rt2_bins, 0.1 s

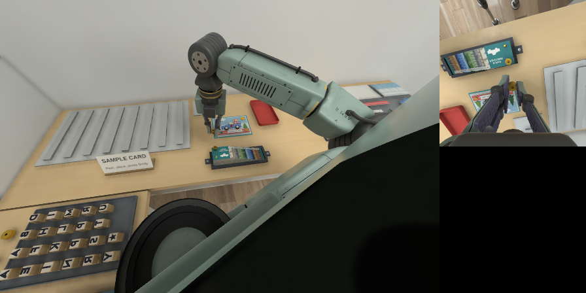R 521 -212 926, 0 0 -100, 62 78 0, 14. Base. Head -33 55. Camera 216 -40 1323, 47 -31 -82, -55 -83 0

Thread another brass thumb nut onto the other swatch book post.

0 120 134 122 129 128 150 238 128 128 128 128 128
